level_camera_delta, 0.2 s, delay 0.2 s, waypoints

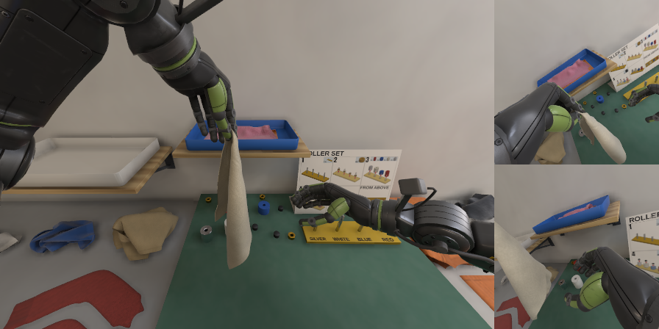R 125 301 287, -87 49 1, -5 -11 99, 47, tips 15 16 124, 21 78 125, 4 79 125, -13 78 122, -28 81 109. L -35 117 294, 20 98 4, -12 6 -99, 0, tips 14 -50 122, 23 -54 127, 3 -47 125, -13 -47 122, -27 -49 109. Base. Head 0 32. Camera 612, 0 52 85, 100 0 0

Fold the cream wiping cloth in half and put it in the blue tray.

R510518499499501521501t500500500i500500500m500499500r500500500l500500500 L501500500501498512500t507466477i494530484m503513492r500499500l500499500 B500500500 E501500
